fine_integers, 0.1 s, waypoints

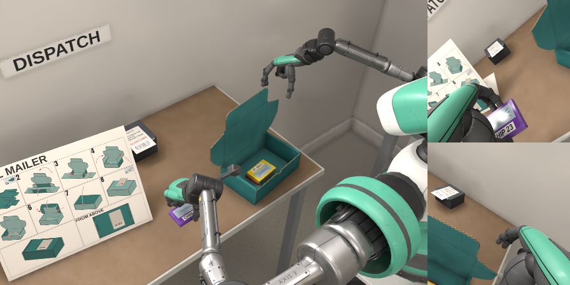R 577 -152 242, -3 26 -97, 99 11 0, 78, tips 15 0 125, 24 93 126, 6 93 126, -10 40 67, -21 40 59. L 443 319 146, 0 -1 -100, -100 6 0, 51, tips 15 -11 124, 23 -77 125, 6 -77 125, -10 -42 56, -22 -42 51. Base. Camera -189 781 1137, 54 -48 -69, -65 -76 1
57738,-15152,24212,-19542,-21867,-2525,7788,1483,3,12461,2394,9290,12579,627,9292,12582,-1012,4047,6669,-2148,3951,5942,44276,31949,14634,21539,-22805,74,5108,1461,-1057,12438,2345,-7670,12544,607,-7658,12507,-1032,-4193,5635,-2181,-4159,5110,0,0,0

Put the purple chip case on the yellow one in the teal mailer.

57785,-15169,24191,-19458,-21992,-2547,7709,1493,67,12459,2391,9305,12577,625,9306,12583,-1015,4052,6646,-2140,3938,5789,44867,25205,14799,21145,-23168,70,3687,1607,-2649,12318,2282,-6848,12438,588,-6930,12314,-964,-4144,5677,-2109,-4085,5141,44,-7,1
